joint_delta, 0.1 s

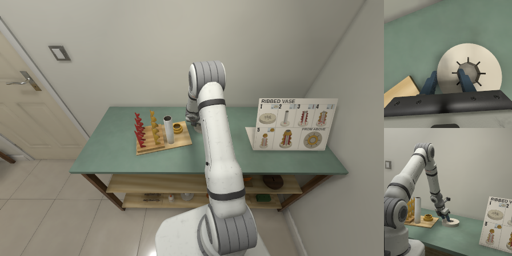R joints 8 46 103 -76 14 -79, 684 -138 822, 41 -30 -86, -60 -80 -1, 46. Torso joints 492. Camera 1 125 1525, 66 -22 -71, -31 -95 0

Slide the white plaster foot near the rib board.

R498500501496500505494
